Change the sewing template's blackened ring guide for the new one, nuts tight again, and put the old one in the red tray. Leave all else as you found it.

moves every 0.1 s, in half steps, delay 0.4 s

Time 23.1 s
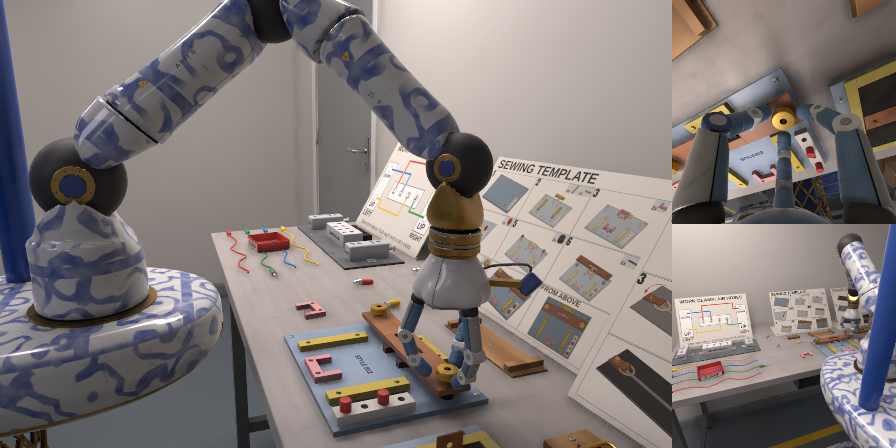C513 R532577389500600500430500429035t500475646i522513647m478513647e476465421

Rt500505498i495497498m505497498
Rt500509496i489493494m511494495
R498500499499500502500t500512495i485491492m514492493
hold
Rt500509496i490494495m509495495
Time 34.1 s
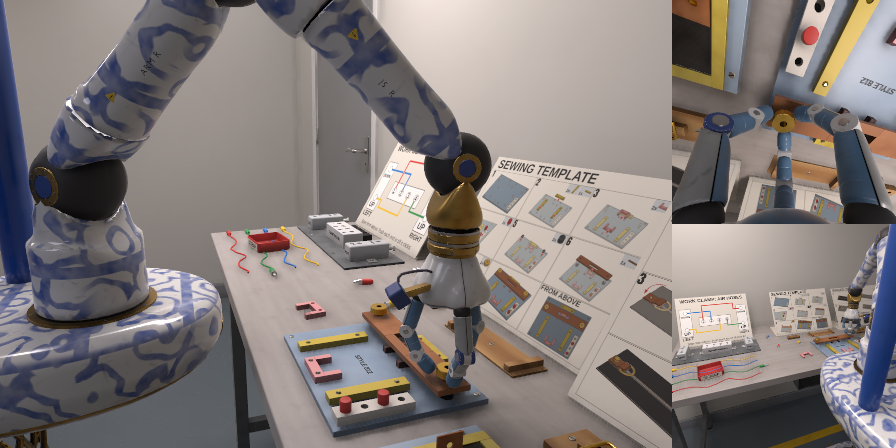C513 R532577389500600500498500600029t500477646i519511646m481511646e471461386

R500500500500616500500
R500498500499616502500
R500498500499614502500
R500500500498614499500
R500500500498614499500
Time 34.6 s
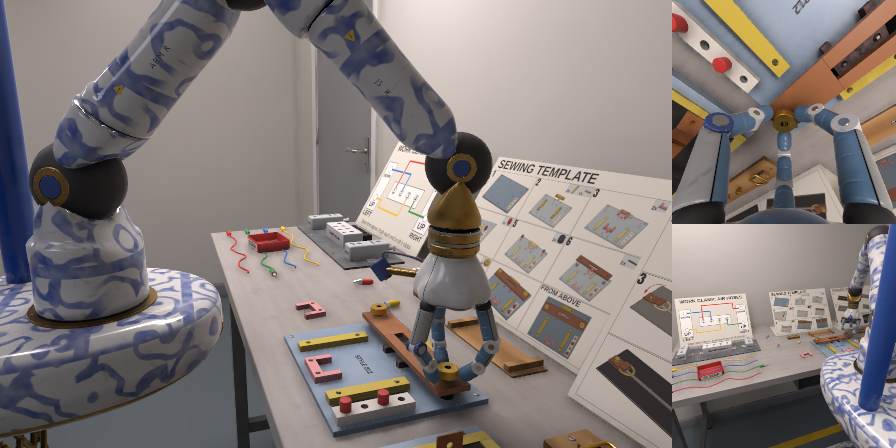C513 R532577389500600501588499548029t500477646i519511646m481512646e472460396

R500500500500616500500
R498500499500614500500e506508542
R497500500498614499500t500499500i501500500m499500500
R499500502498616499500
R500500500500616500500i501501500
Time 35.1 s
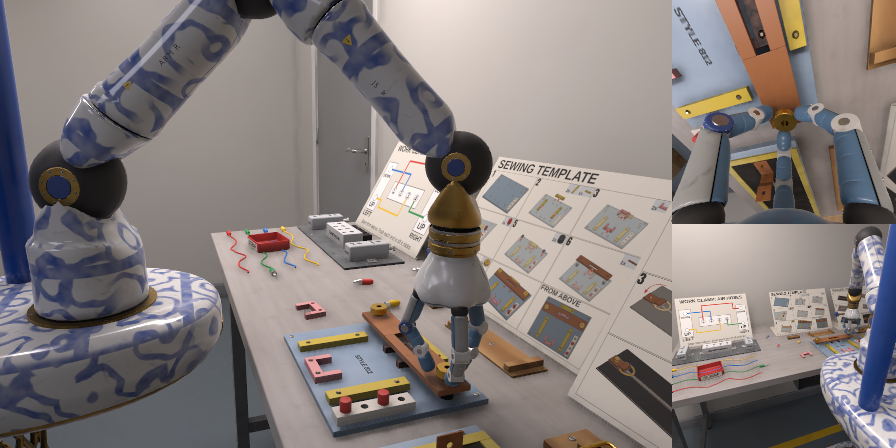C513 R532577389500600500583500444029t500477646i519511646m481511646e474460405

R500500500500614500500
R500498500497614500500m499501500
R500498500497614500500t500499500i501500500
R500500500500616500500m498501501
R500500500500612500500t500502501i499499501m501500501
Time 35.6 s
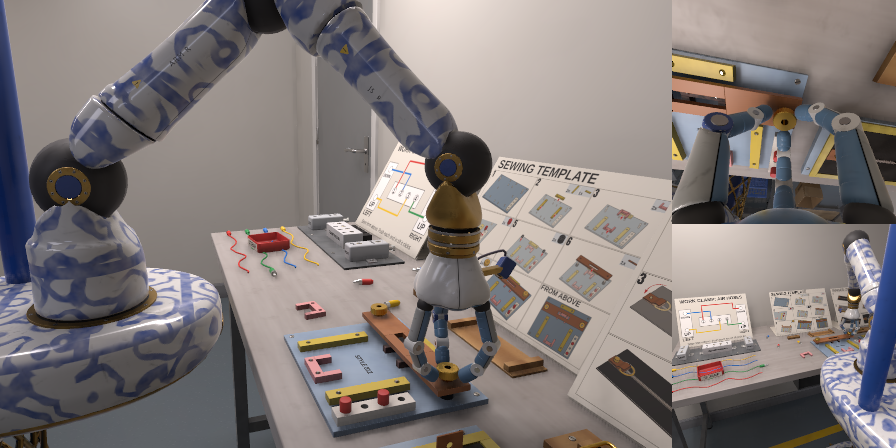C513 R532577389500600501488501401031t500476646i520512646m480511646e475463416

R500500500498596499500t500504501i497498501m502499501
R500500500498574499500m504498500
R500500500500542500500t500505500i495498500m504497500
Rt500503498i497498498m503498498
R498500499t500507497i492496496m506496497
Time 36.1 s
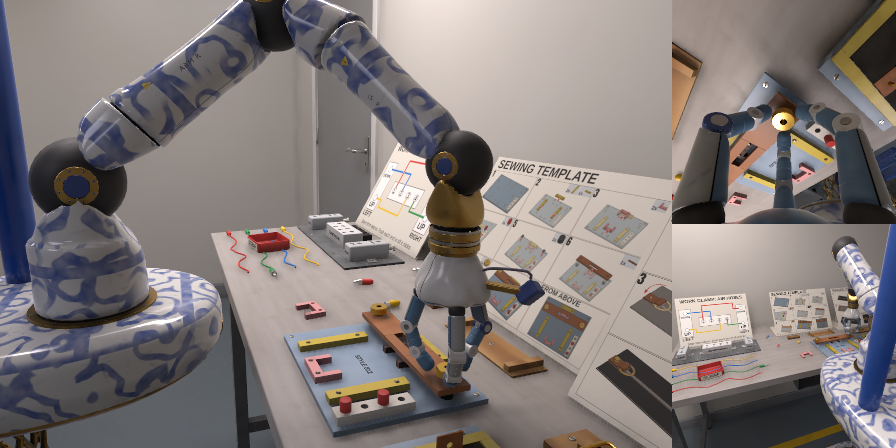C513 R532577389500600500407500462032t500476647i521512646m479512646e477467425

Rt500511495i488493493m511494494
Rt500512495i487493493m512493494
Rt500513494i487492493m513493493
R498498499500484500500t500514494i486491493m514492493
R498498499500456500500
R498498499500428500500
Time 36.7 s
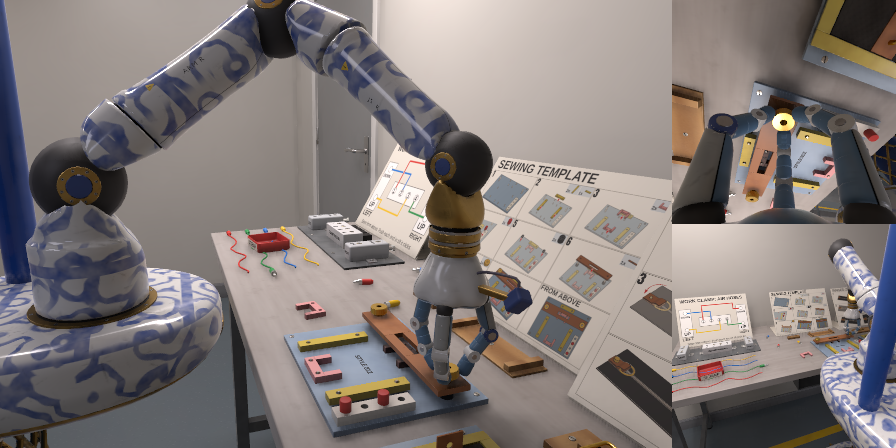C513 R532577389500600500401500488023t500480647i516509646m484509645e477469428

R500498500500402500500
R500498500500388500500
R500498500500384500500
R498500499502384501500
R498498499502386501500i487489492m514494493
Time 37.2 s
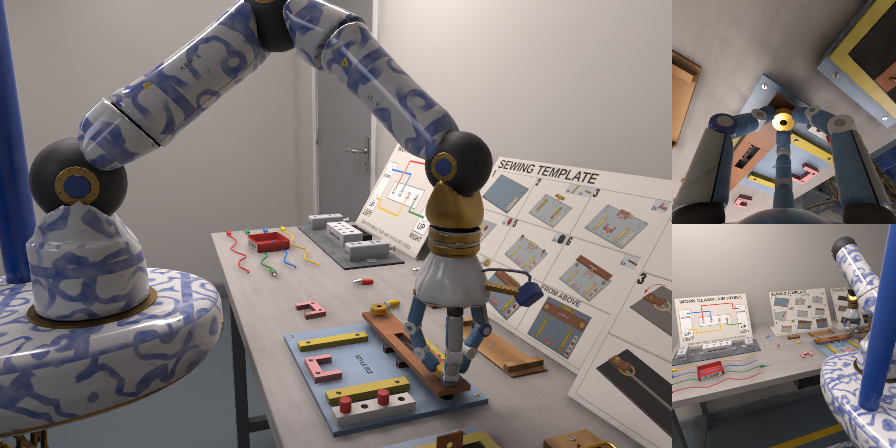C513 R532577389500600500409500458022t500480646i516510646m484508645e477468426

R499498502502386501500
R499500502500386500500
R499500502500384500500
R500498500502386501500
R498500499502386501500i486487492
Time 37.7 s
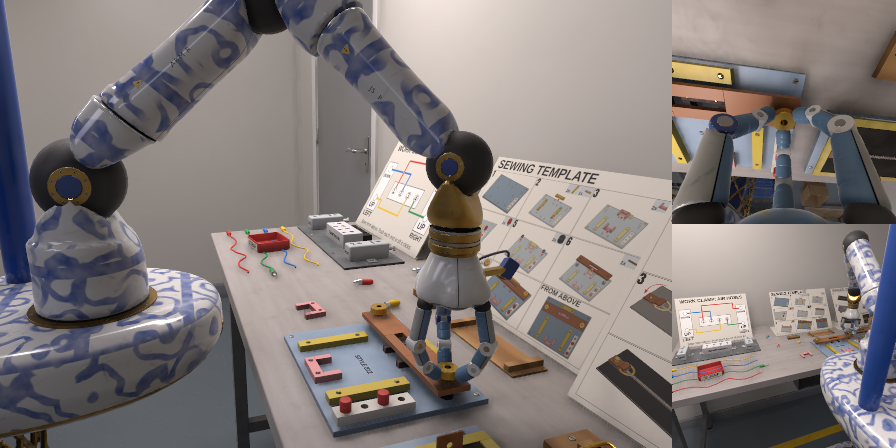C513 R532577389500600500504500400022t500481646i516511646m484509645e475463416

R497500500502384501500
R499500502502384501500
R499500502502386501500
R499500502502386501500
R499500502500384500500
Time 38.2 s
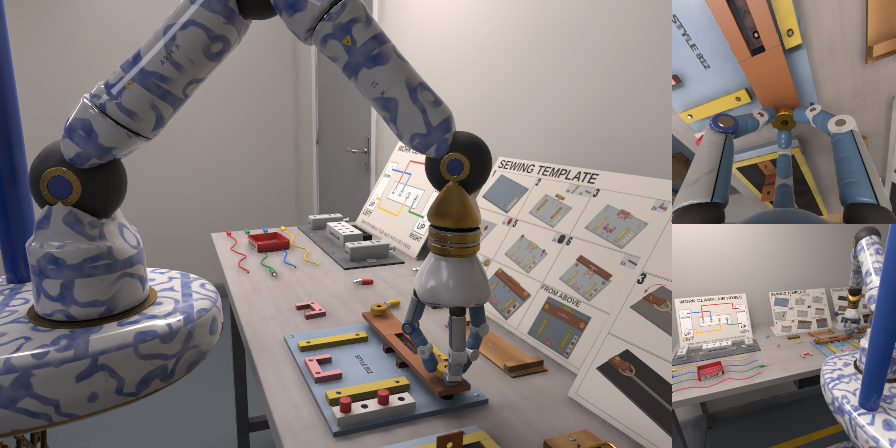C513 R532577389500600500591500458022t500481646i516511646m485510646e474460406

R497500500500384500500
R497500500502386501500
R497500500500384503500
R497500500500386500500t500512494i488487492m515492492
R497500500500386500500
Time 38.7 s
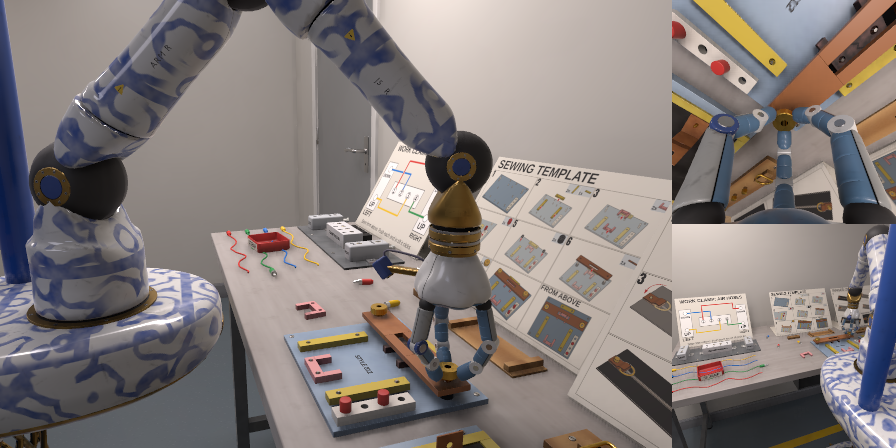C513 R532577389501600500579500561022t500481646i516510646m484510646e472460397

R497500500502386501500
R498500499500384503500
R498500499500386500500
R498500499500396500500
R498500499502414501500
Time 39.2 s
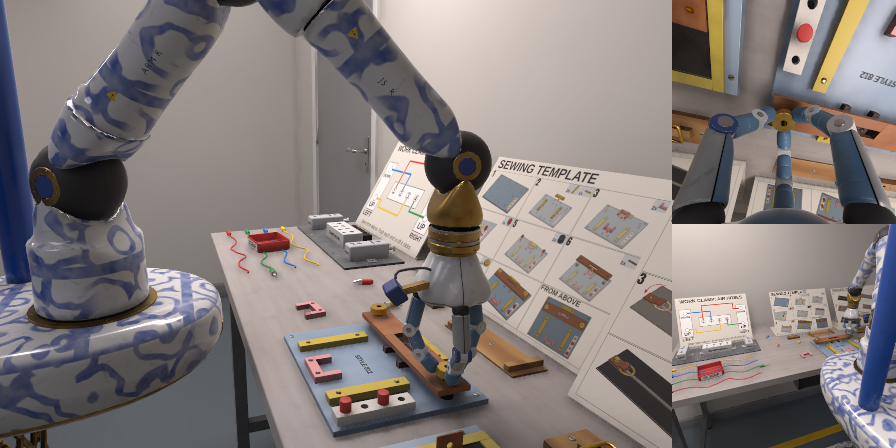C513 R532577389500600500483500598022t500480646i516509646m484509646e471460388

R498500499502440501500t500507498i494494497m507496497
R498500499500472500500t500501500i499500500m500500501
R498500499500506500500t500499500i501501500m499501500
R500500500500538500500t500499500i502501500m499501500
R500502500500566500500t500498499m499501499
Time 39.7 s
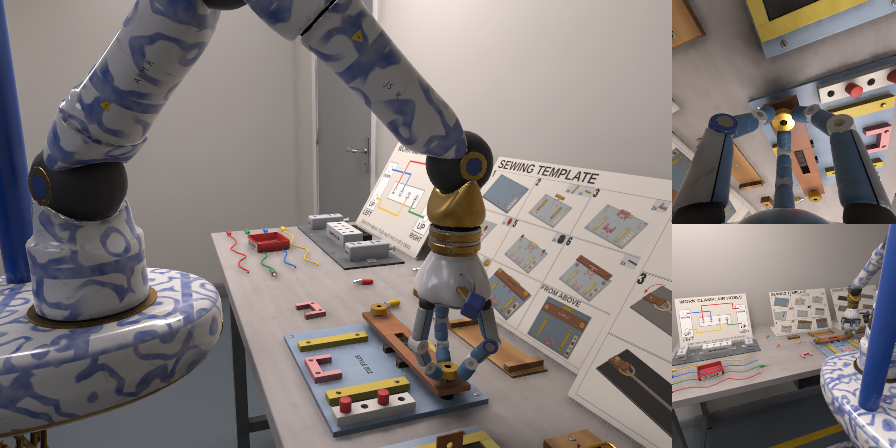C513 R532577389500600500413500549022t500480646i516509646m484509645e470463379

R499500502500586500500t500497500i502501500m498501500
R500500500500598500500i502501500m497501500
R500500500498602499500t500498500i502501500m498501500
R500498500497602500500i503502500
R500498500500604500500m499501500
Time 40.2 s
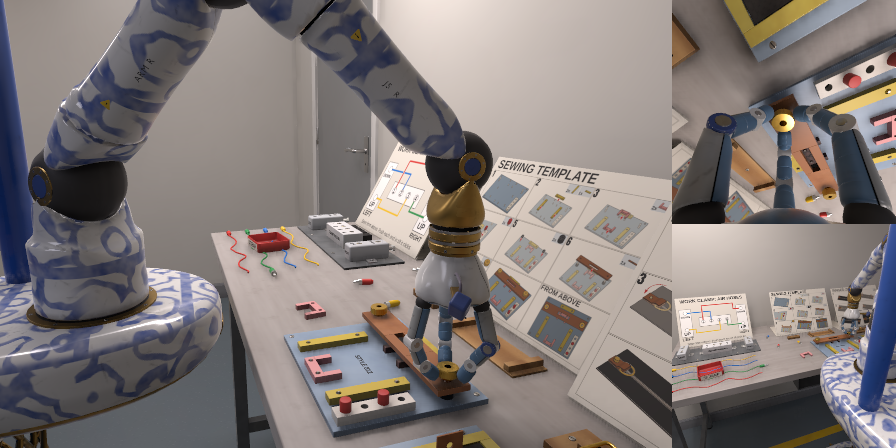C513 R532577389500600500421500561027t500478647i518510646m482511646e470462380

R500500500500602500500m499501501
R500500500500602500500m499500501
R500500500500602500500
R500500500500602500500m499500500
R500498500500602500500
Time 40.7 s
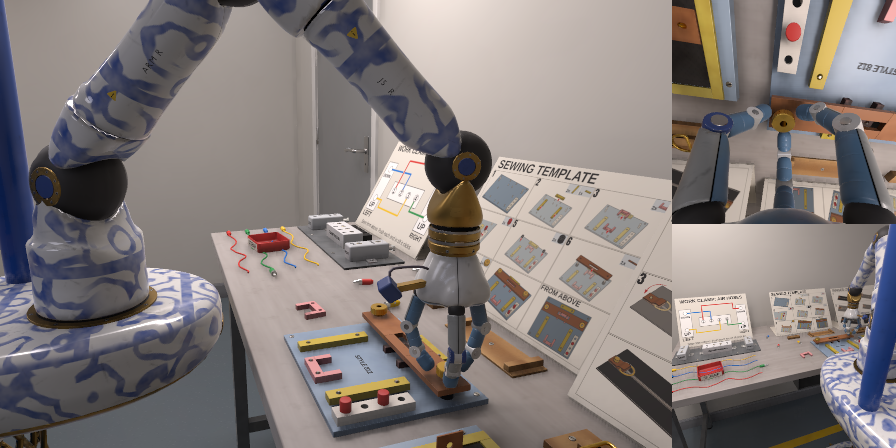C513 R532577389500600500515500599033t500475647i521512646m479512646e471460388

R500498500500602500500
R498500499499602502500
R500500500499602502500
R500500500498594499500t500505500i496498500m505497500
R500500500498578499500
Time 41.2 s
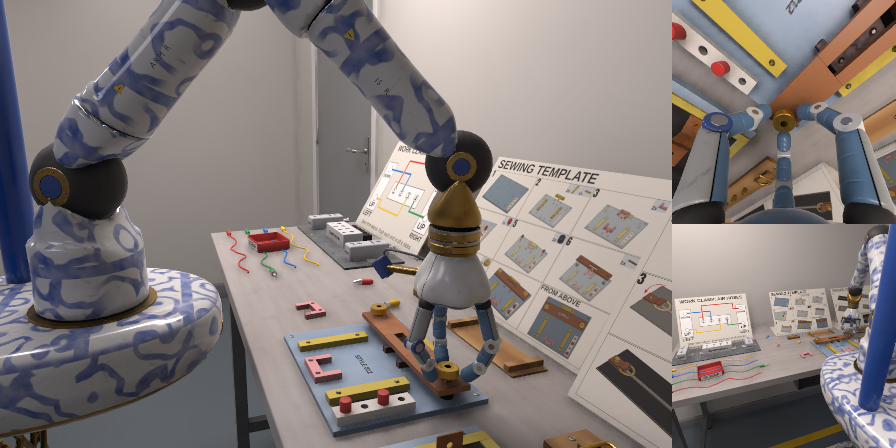C513 R532576389500600501590500544035t500475647i522513646m478513647e472460396

R500500500500550500500t500505500i496498500
R500500500500522500500t500504500i496497500m504498500
Rt500503499i496497499m505497498
Rt500506497i492495496m509495495
Rt500508496i489494494m511493494
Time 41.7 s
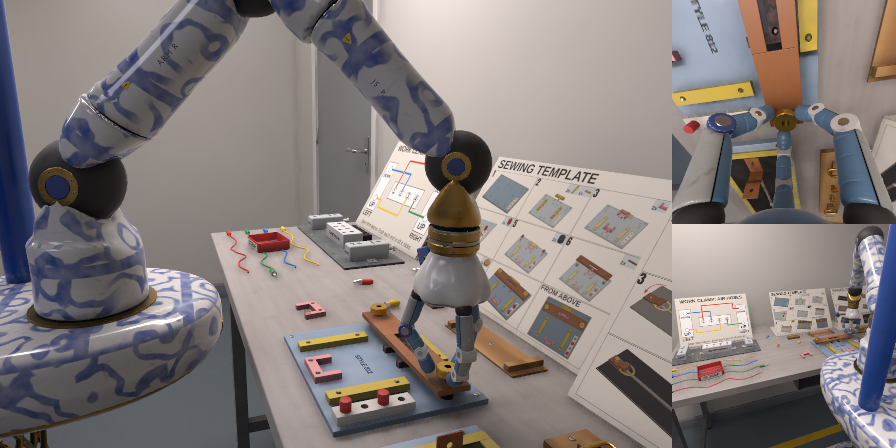C513 R532577389500600500593500462027t500479647i519511647m482511647e473460404

hold
R500498500500494500500t500508496i489494494m511493494
R500498500500470500500
R498498499500442500500i489494494m511492494
R498498499500412500500t500509496i489493494m512493494
R500498500500392500500t500510496i487491493m514493493
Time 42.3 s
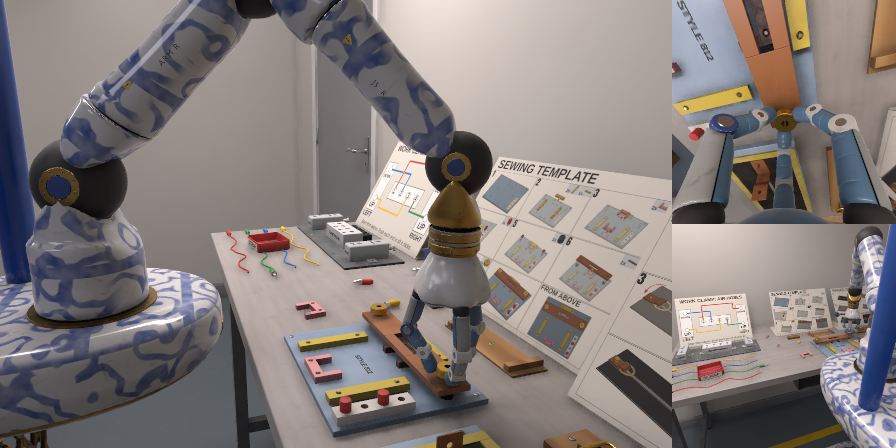C513 R532577389500600500590500457023t500481646i517510646m484510646e473460405

R500498500502386501500t500511495i486490492m516493492
R500498500502384501500
R500498500500384500500i487489492
R499498502500384500500
R499498502502384501500
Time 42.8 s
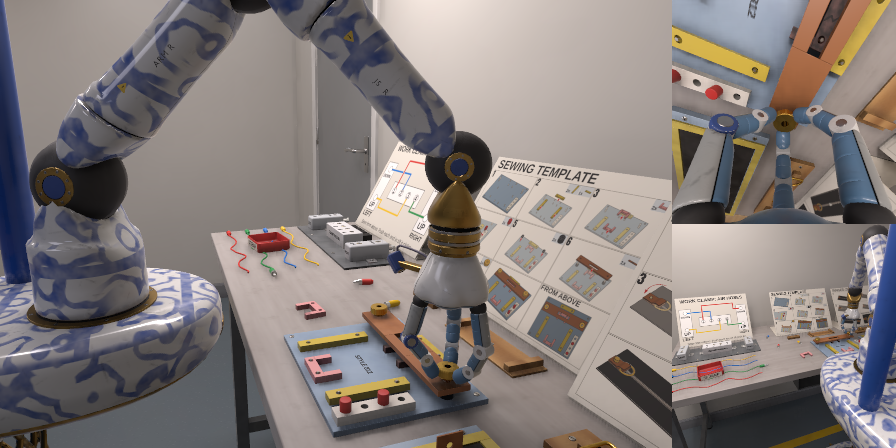C513 R532577389500600500596500530022t500482646i516511646m483509646e473460400

R499498502502382501500
R499496502502382501500
R499496502500384500500
R499496502500384500500
R499494502502388501500e495504474
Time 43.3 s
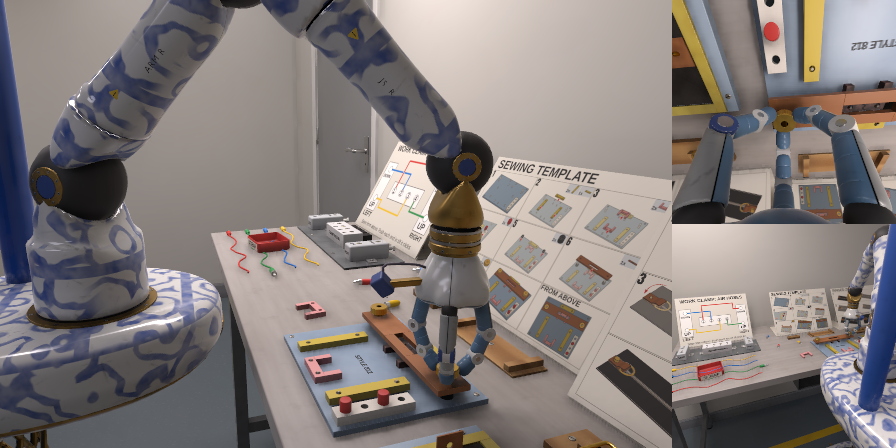C513 R532577389500600500528500596022t500481646i516511646m483509646e471460390

R499496502502404501500
R499498502500426500500
R498498499500458500500
hold
hold
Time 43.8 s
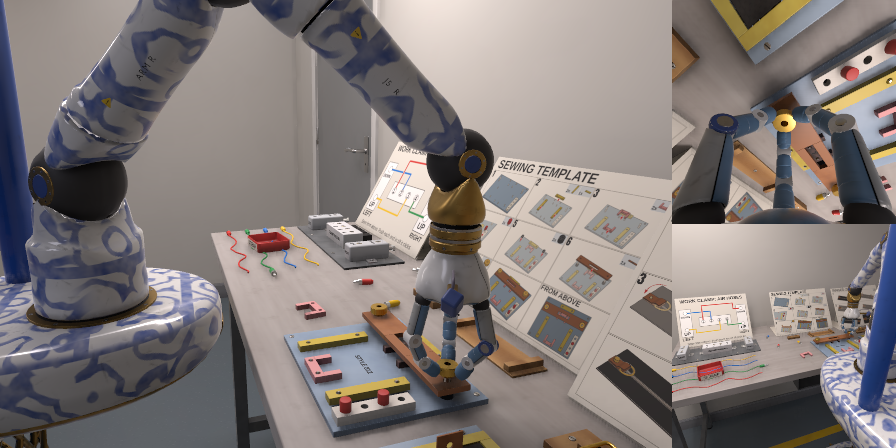C513 R532576389500600500421500562022t500481646i517509646m484509646e470462381

R500500500500500500500
hold
R502496501
R502482501
R506470502500508500500
R518472506500540500500
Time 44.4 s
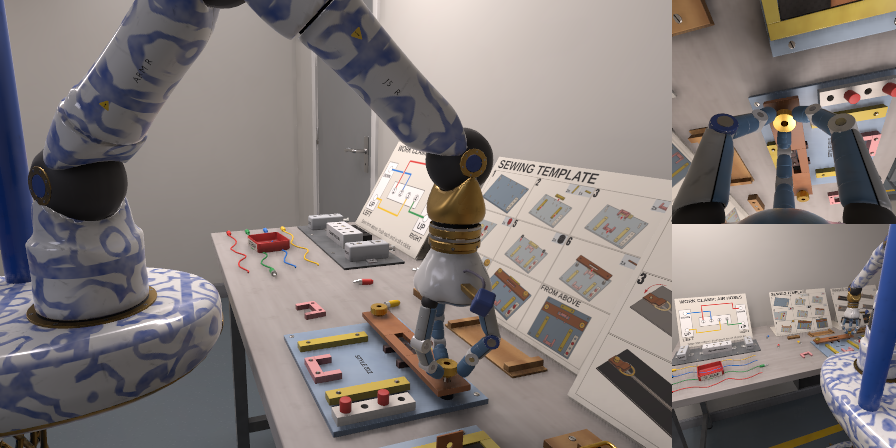C513 R532576389500600500408500539022t500481646i517509646m484510646e469462379

R534484511500574500500i486493493m513490492
R545494514500596500500
R550498513498606499500t500512494i489497495m512486492
R552500514498608499500m512485491
R552500517498608499500
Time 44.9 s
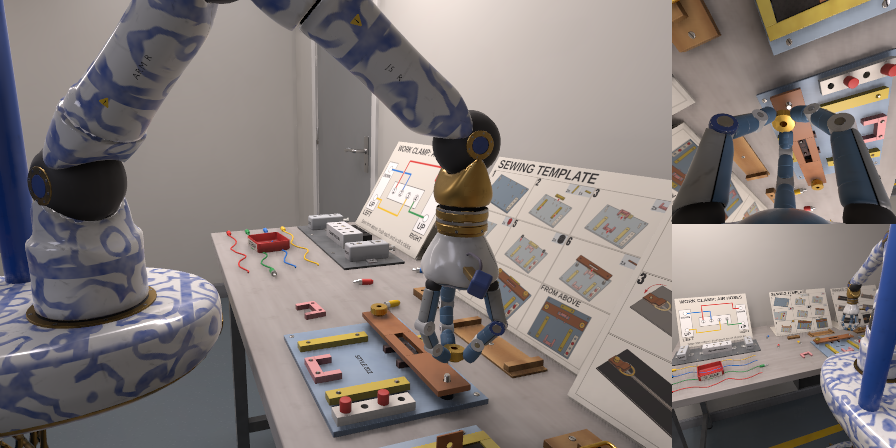C513 R535571390500600500418500557021t500481646i516507645m485512646e469461380

R546504515498608499500t500513494i491497496m512485492
R540512510498610499500
R527524508500608497500m512484491
R515536504500604497500
R506538502498590499500
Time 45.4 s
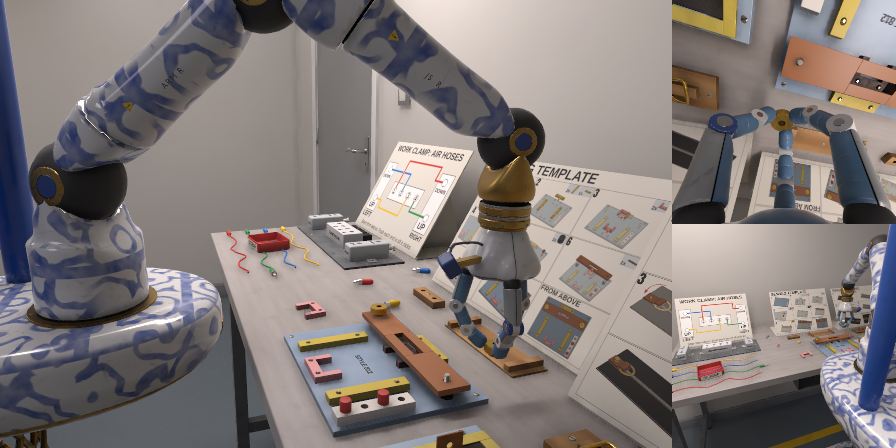C513 R549570394499600500503500600021t500480646i514507644m484512646e478467390

R502534501498570499500
R500530500500542500500i493497497m513484491
R498526499501516498500
R498524499
R500520500t500510496i496498498m512490493
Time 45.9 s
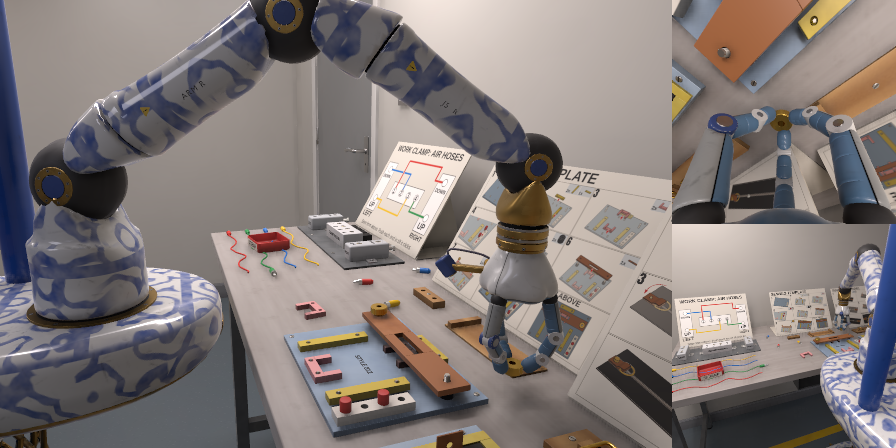C513 R554579396499600500582501557021t500480646i513508644m482510646e484474399

R500512500t500503499i499499499m504496498
Rt500499500i501500500m500501500
Rt500499500i501501500m499500500
Rt500498500i501501500m498500500
Rt500498500i502501500m498501500
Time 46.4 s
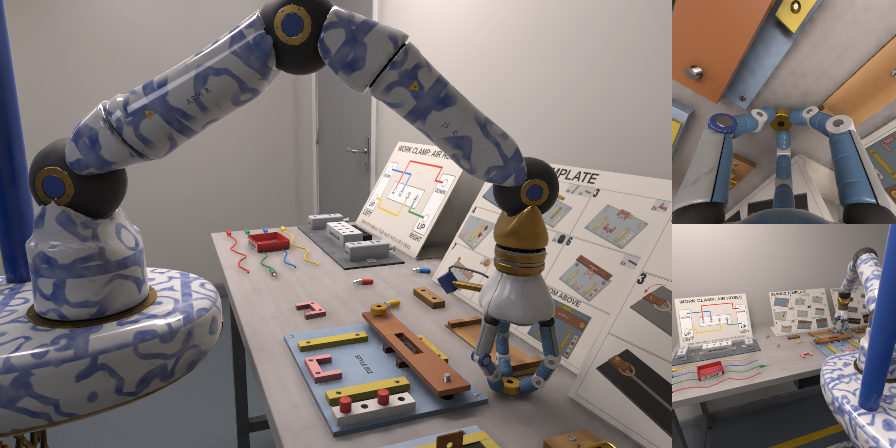C513 R554585396500600500589500546021t500480646i513508644m482510646e487477400

Rt500494500i506503501m495503500
Ri508504501
Ri507504502
R500496500
R500482500i503501501
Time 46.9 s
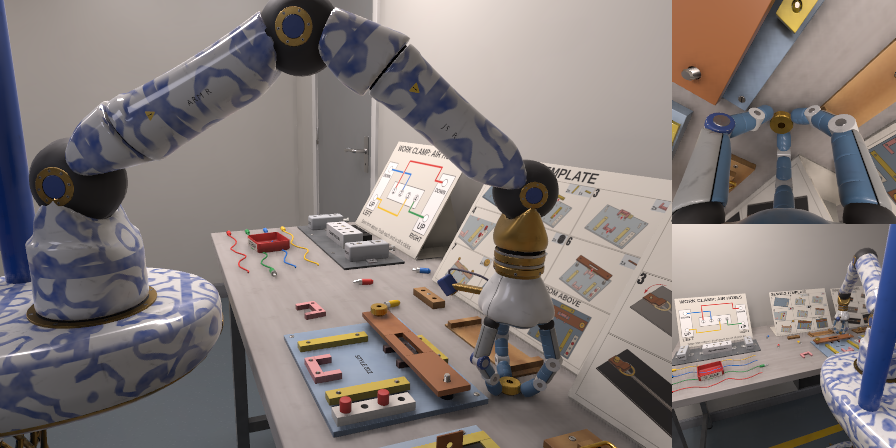C513 R554585395500600500589500546027t500477646i515509644m480512647e487477400

R499464502500504500500
R491446508500514500500
R484440518500532500500t500499500i502501500m499500500
R470456533499564502500
R460480547499592502500
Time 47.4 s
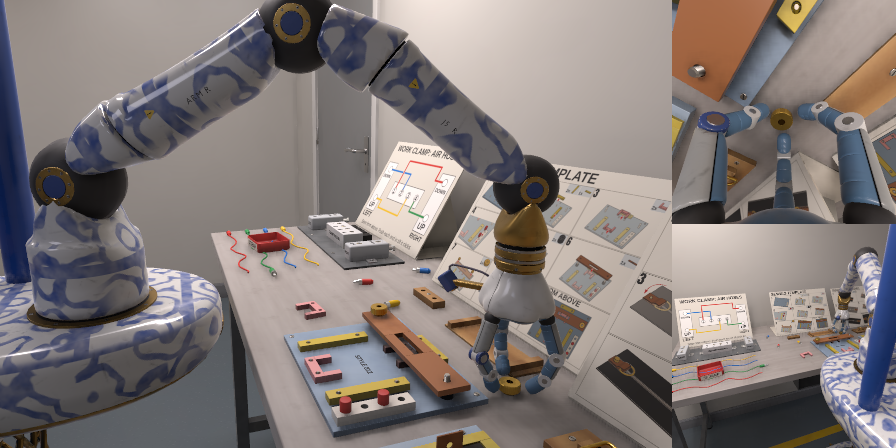C513 R554583395500600500589500546040t500472646i523513646m476514647e486476400

R455492554500606500500
R452496554500608500500
R451496556500608500500
R451496556500608500500
R451498556499608502500
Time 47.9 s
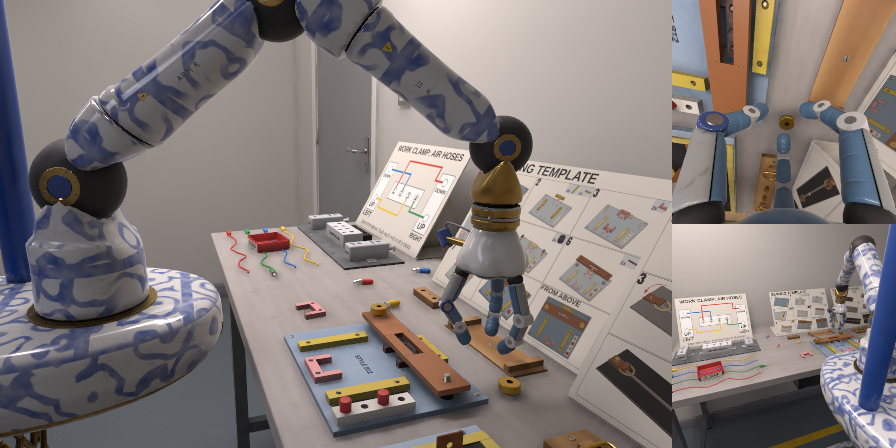C513 R547572404500600500600500491042t500471646i525514646m475514647e479467407

R452498554499608502500
R452496554500608500500
R449496554500608500500
R451498556500608500500
R452498554499608502500
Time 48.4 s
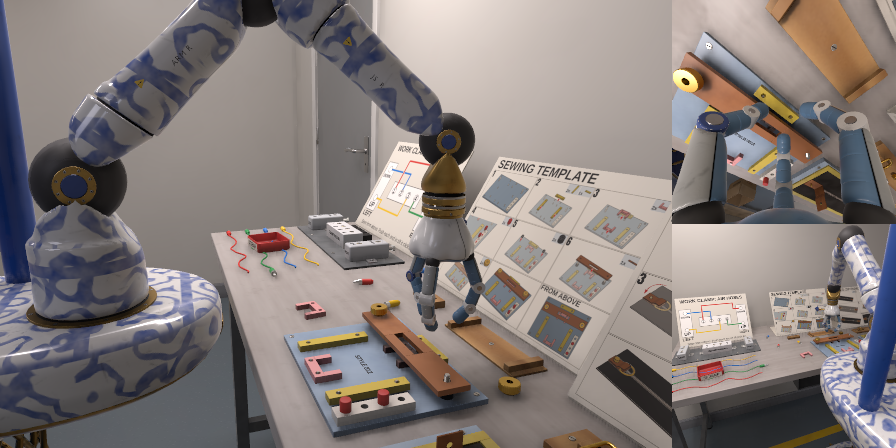C513 R534572419500600500544500410042t500471646i525514646m475514647e470460423

R456496549499598502500
R462498544500584500500
R472498531500562500500
R483498520499538502500
R492500507499518502500
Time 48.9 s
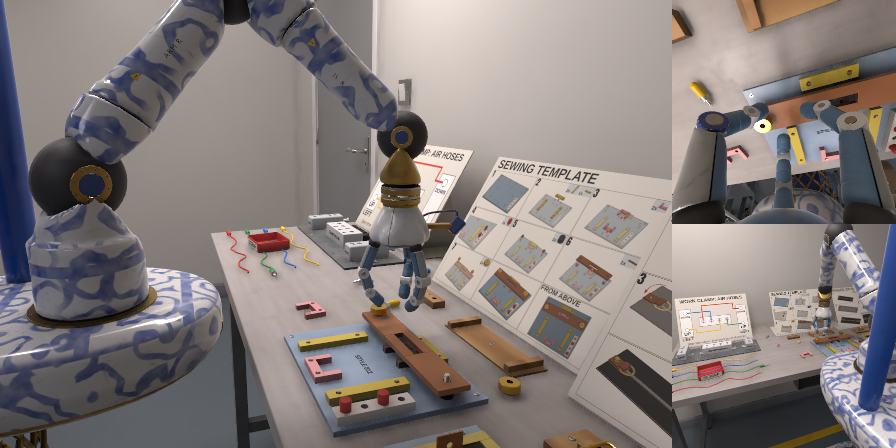C513 R520571434500600500447500415042t500471646i525514646m475514647e459457437

hold
R500500500
hold
hold
hold
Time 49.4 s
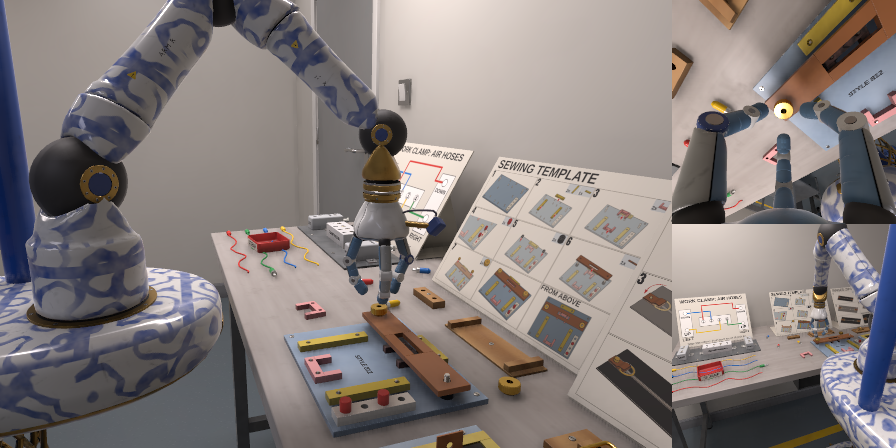C513 R515571440500600500417500444042t500471646i525514646m475514647e453456444

hold
R500514500
R498528499
R498532499
R500528500t500502500i498499500m503499500
R500516500t500508500i493496500m508496500
Rt500504500i497499500m503499500
Rt500504499i494497498m506497498
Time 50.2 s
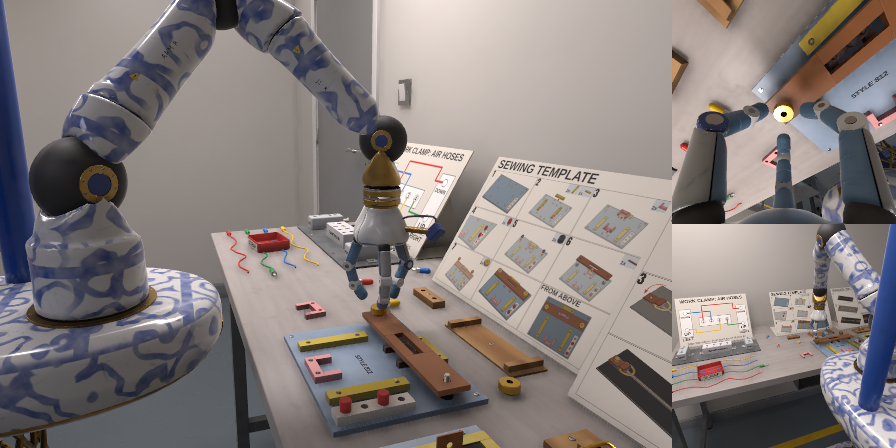C513 R515574440499600500417499444042t500471646i525514646m475514647e454458445

Rt500502500i499499500m502499500
Rt500504500i497498500m504498500
Ri498499501
Rt500499500i497498500m503498500
Rt500501499i499500499m502499499
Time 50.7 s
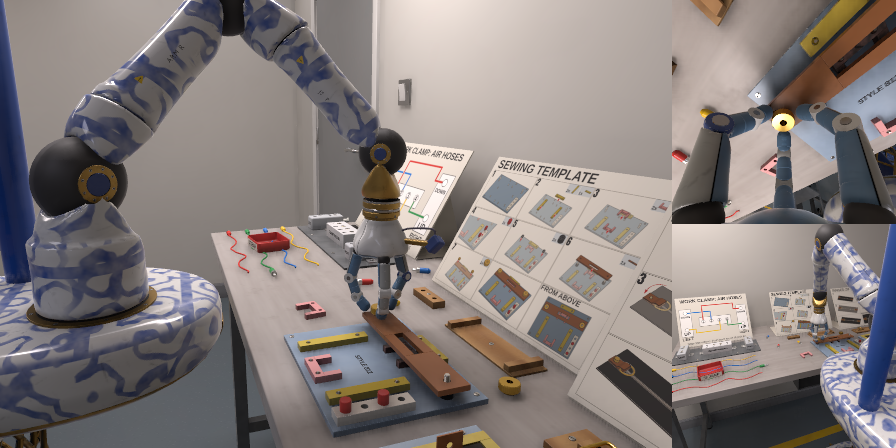C513 R515578440500600500417500444030t500477646i520512646m481511646e456459446

R500500500500496500500t500507497i494497497m508495496
R500500500500472500500t500512495i488493494m513492493
R500500500500442500500t500513495i486492493m515491492
R500498500500412500500i487491493
R500498500502394501500m515492492
R500500500502386501500
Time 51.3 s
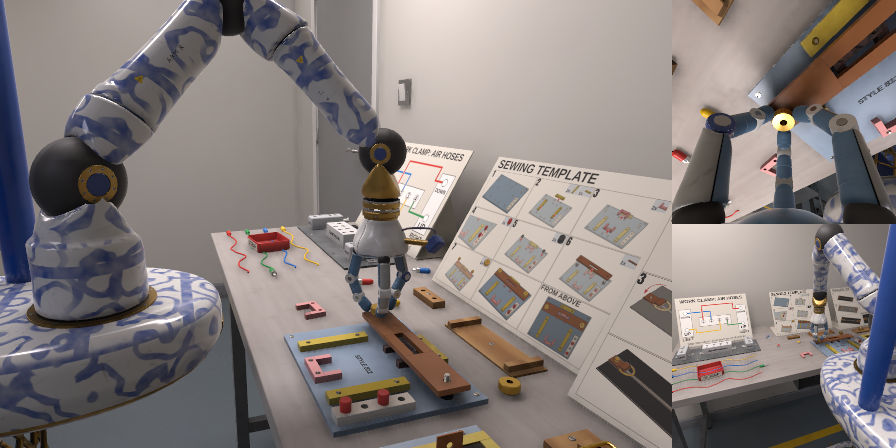C513 R515578440500600500418500443025t500479646i517510646m483510646e456459446

R500500500502386501500i488490493
R500498500502384501500
R500498500502384501500
R500500500500386500500
R500500500500386500500
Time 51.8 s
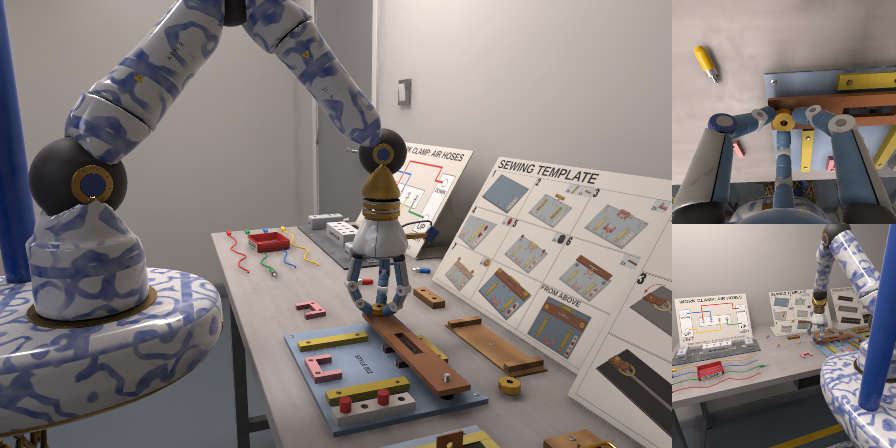C513 R515578440500600500486500401022t500481646i516510645m484509646e459457438

R500498500502386501500
R500500500502386501500
R497500500502384501500
R497500500500386500500
R498500499500384500500i489489493m516492492
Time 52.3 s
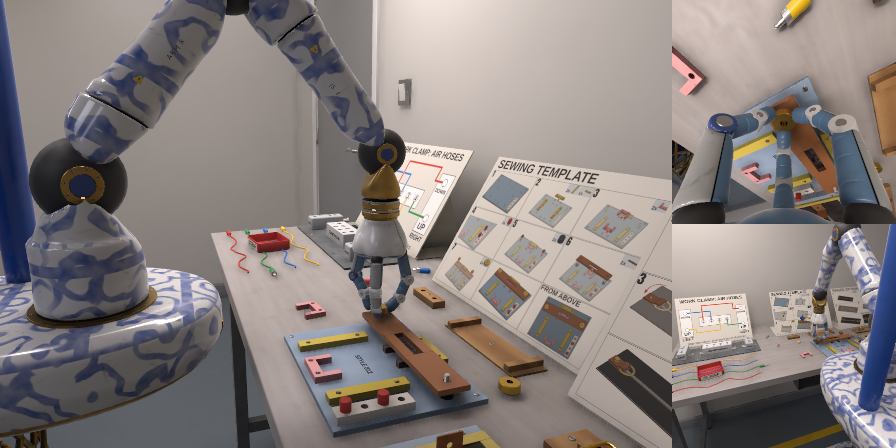C513 R515578440500600499581499442022t500481646i516510645m484509646e461455429

R498500499500384503500
R500500500500386503500
R498500499500386500500
R498500499500386500500
R498500499502386501500
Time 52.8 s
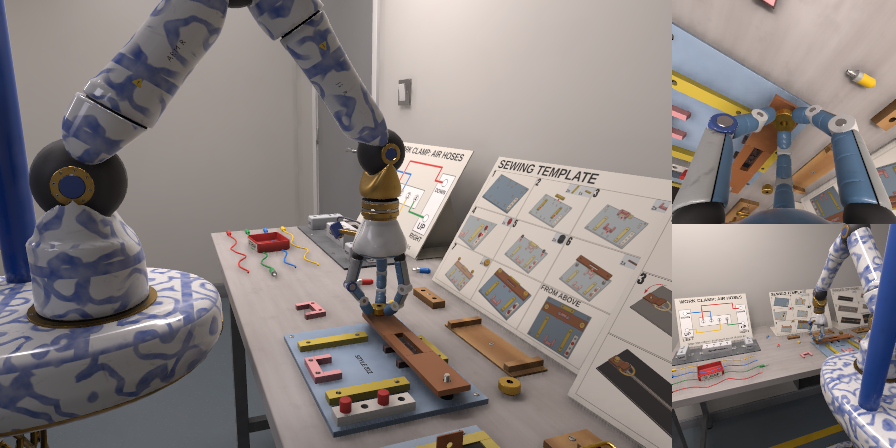C513 R515578440501600500589499546022t500481646i516510645m484510646e464454420

R498500499502386501500
R498500499500386500500
R498500499500386500500
R498500499500384500500i487492493m514490492
R500500500500386500500
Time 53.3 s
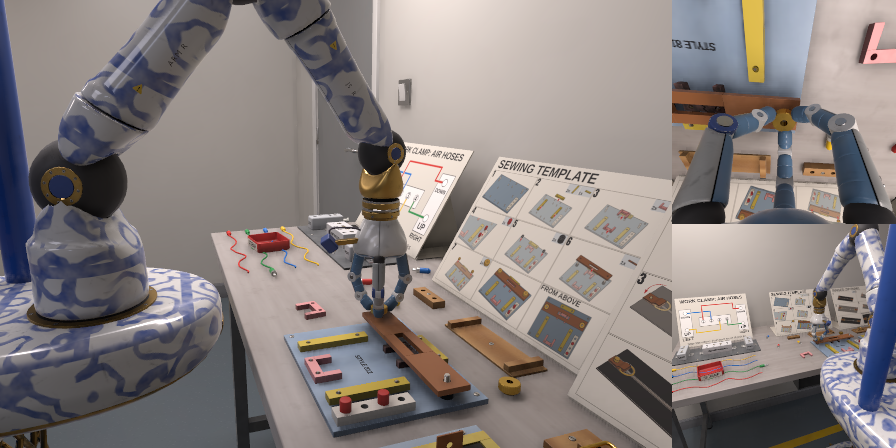C513 R515578440500600500501500600022t500481646i517509645m485510646e467455411

R500500500499390502500
R501500498500404500500
R501500498502426501500t500509496i491493495m511493494
R500500500500458500500t500503499i497497499m504498499
R500500500500488500500t500499500i501500500m500501500
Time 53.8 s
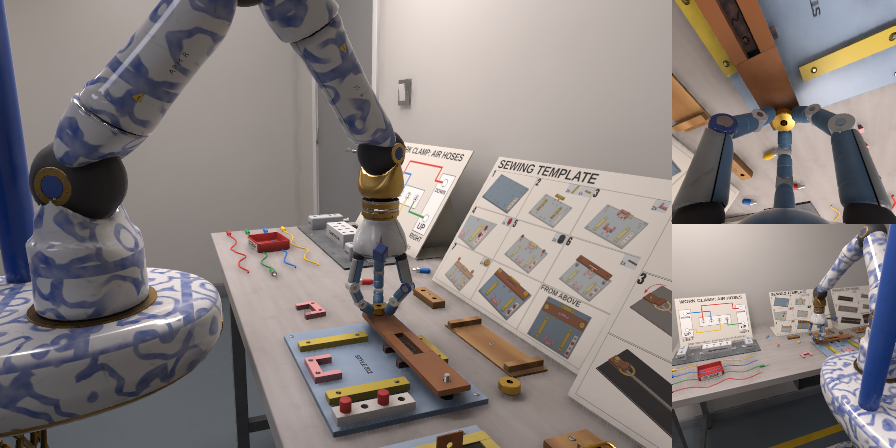C513 R515577440500600500412500547022t500481646i517509645m485510646e470458402

R500500500500524500500t500498500i501500500m499501500
R500500500500558500500t500498500i502501500m499501500
R500500500500588500500t500498500i502501500m498500500
R500500500500606500500t500498500i502502500m498500500
R500500500500614500500t500498500i501501500m498500500
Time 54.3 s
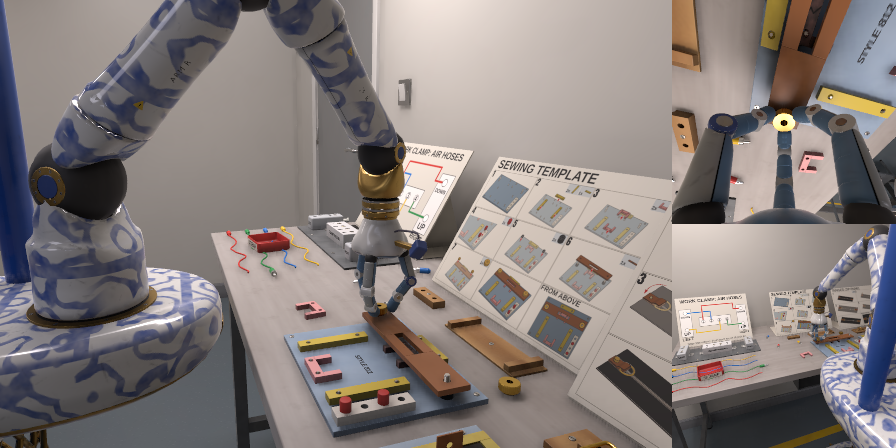C513 R515577440500600500400500493024t500480646i517510646m484510646e472460397

R500498500500616500500i501501500m497501500
R500498500498614499500t500499500i501501500
R500500500498614499500t500499500i502501501
R500500500500614500500
R500500500500614500500t500499500
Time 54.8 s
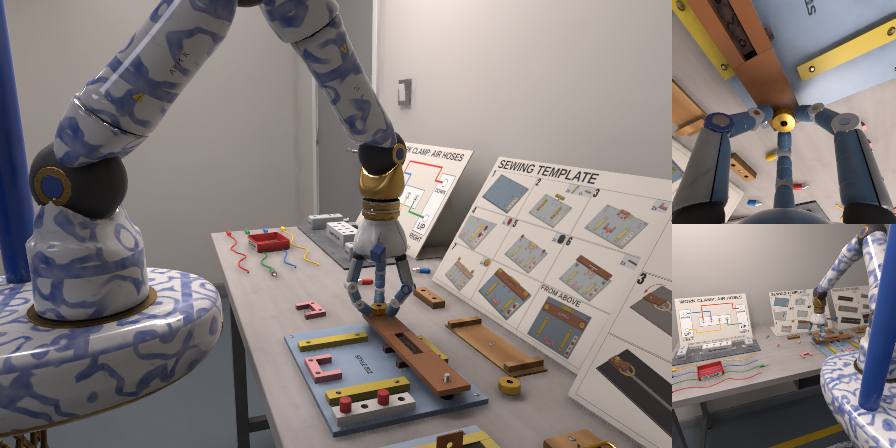C513 R515578440500600500427500569030t500476646i520511646m481512646e470457404

R500500500500614500500m499500500
R500498500500616500500
R498498499500616500500
R500500500500616500500
R500500500500614500500
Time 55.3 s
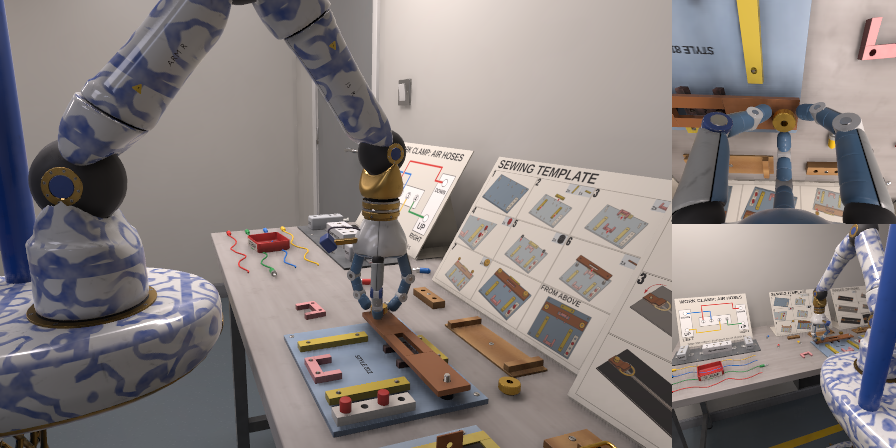C513 R515578440500600500527500596034t500475646i522512647m479512647e467455414

R500500500498614499500
R500500500498614499500
R500500500500614500500
R498500499500616500500
R498498499500616500500
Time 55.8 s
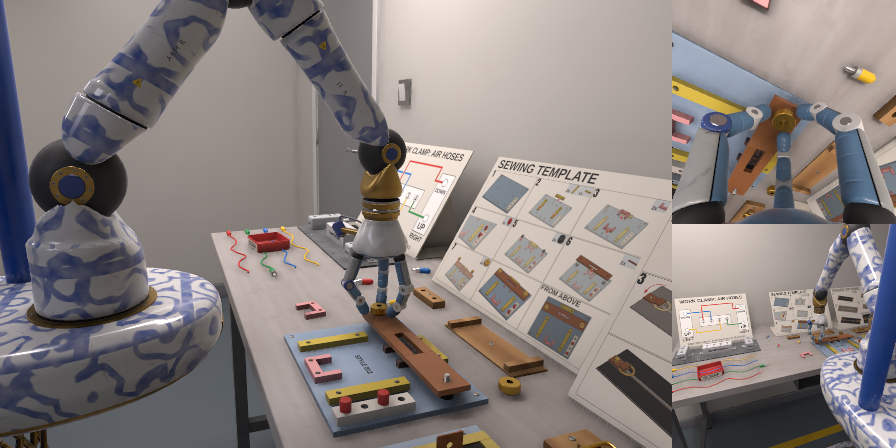C513 R515577440500600501598500520035t500475646i522512647m478512647e464454422

R500498500498614499500
R500500500498614499500
R500500500498614499500
R500500500500616500500
R500500500500616500500
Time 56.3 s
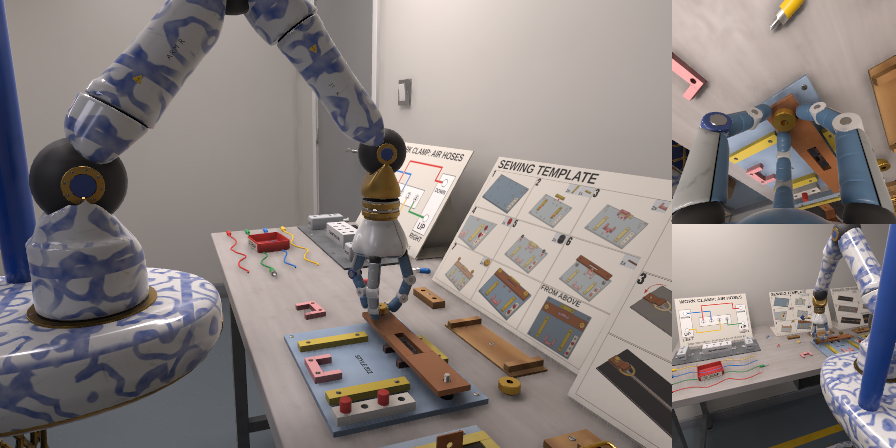C513 R515577440500600500562500422035t500475646i522512647m478512647e461455431

R500500500498612499500t500502500i498499500m502499500
R500500500498594499500t500504500i496498500m504498500
R500500500498572499500t500504500i496498500m504498500
R500500500500542500500t500504500i496498500m504498500
Rt500501500i499499500m501499500
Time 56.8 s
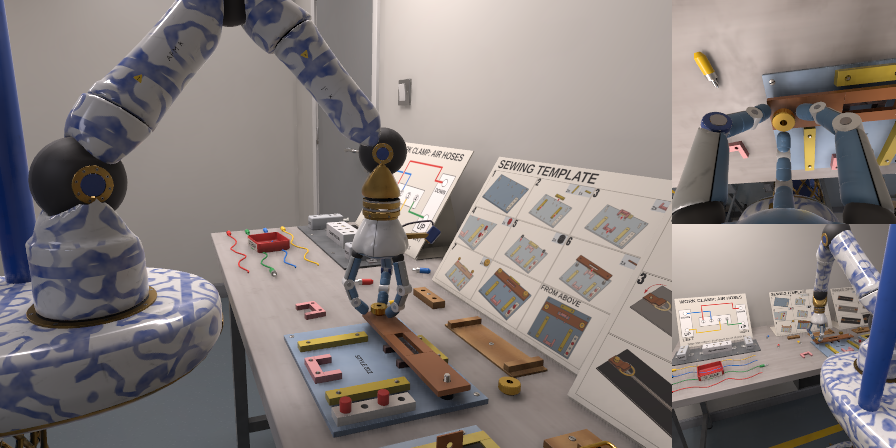C513 R515577440500600500469500405035t500475646i522512647m478512647e458457441

Rt500504498i494496497m506497497
Rt500508496i489494494m511494494
R500500500500494500500t500509496i488494494m511494494
R500498500500470500500m510494495
R500498500500442500500
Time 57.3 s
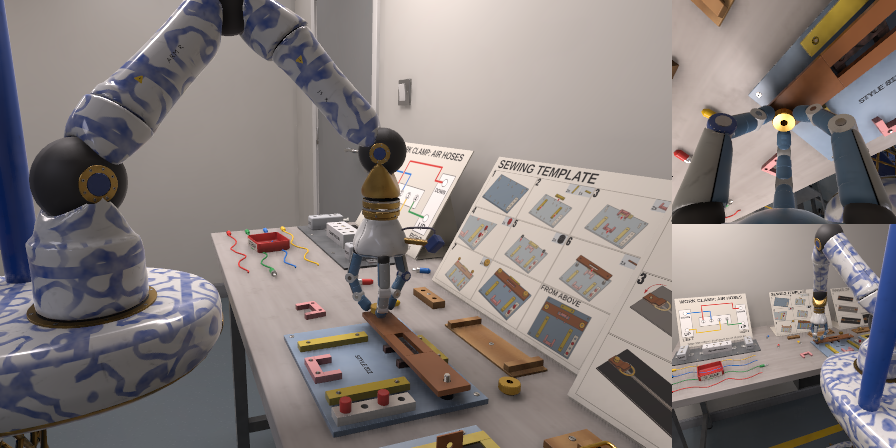C513 R515577440500600500417500445026t500479647i518510647m482510647e456459446

R498498499500414500500i490493495m511494495
R498498499500394500500t500509496i488492494m513493494
R498498499500386500500t500511496i487491493m514492493
R500498500502384501500t500511495i486491492
R500498500502384501500
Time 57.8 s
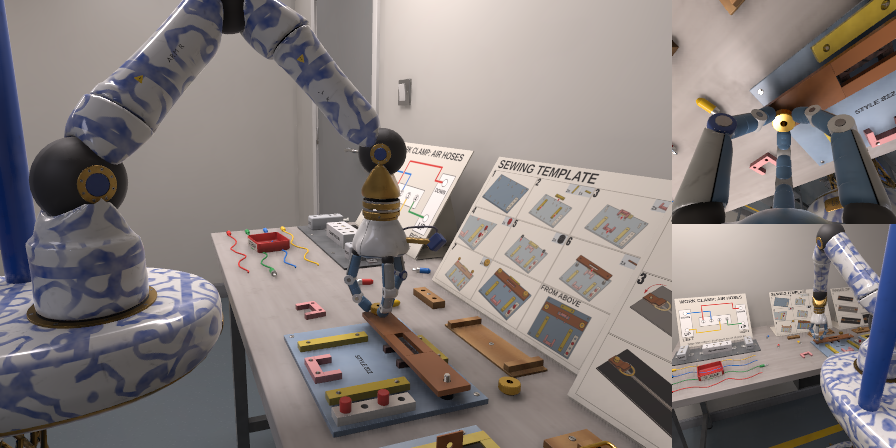C513 R515578440500600500431500427023t500480645i516510646m483510646e457458444

R497498500500384500500m514492493
R497498500500386500500
R498498499500386503500
R498498499500386503500
R498498499502386501500
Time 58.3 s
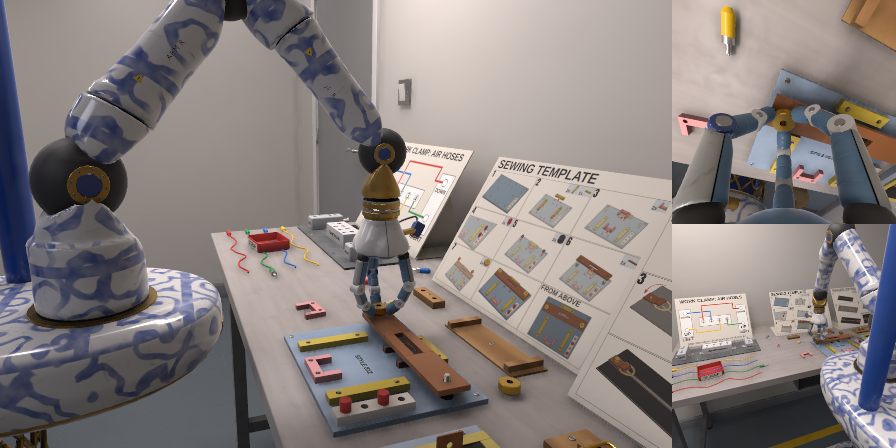C513 R515578440500600500529500404022t500481646i516509646m484509646e460455435

R498498499502386501500
R498498499500384500500
R498498499500384500500
R498498499499386502500
R500498497500384503500
